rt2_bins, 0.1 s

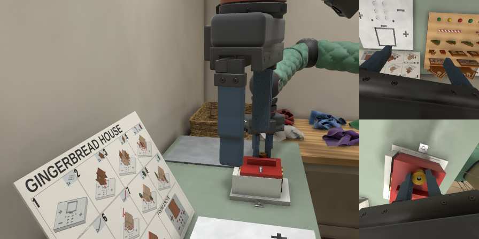R 626 22 97, 0 0 -100, -76 -65 0, 27. L 519 631 347, 0 0 -100, 0 100 0, 110. Base. Camera 436 968 453, 42 -87 -25, -90 -43 -2

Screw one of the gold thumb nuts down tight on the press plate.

0 128 128 128 128 128 103 214 128 128 128 128 128 128 0 128 128 128
